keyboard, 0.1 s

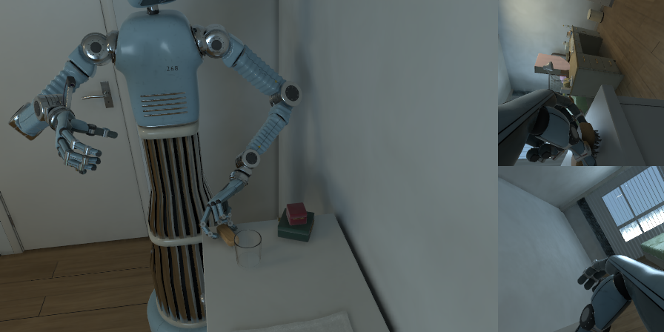R -355 481 889, 94 33 -4, 0 -12 -99, 108, tips 16 23 126, 25 155 127, 7 155 127, -11 156 122, -28 156 103. L -112 903 1072, 34 75 -56, 85 0 52, 50, tips 16 -55 128, 26 -122 128, 6 -122 127, -9 -63 71, -21 -60 63. Camera 931, -2 53 85, 100 4 0

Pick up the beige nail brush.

L> x1 middle 0 -2 0
